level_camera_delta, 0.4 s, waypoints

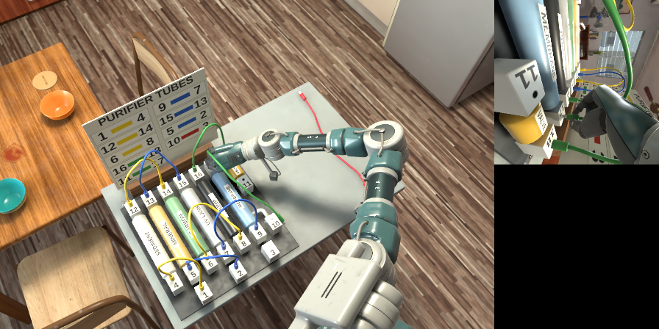R -117 1209 722, -59 61 53, -73 -13 -67, 0, tips 14 38 124, 16 59 125, 7 45 63, -10 42 56, -22 42 51. Base. Camera 2092, 0 87 50, 100 1 0

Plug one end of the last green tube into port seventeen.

R499501500500500500500t504523490i505477490m500500500r501500500l500500500 B500500500
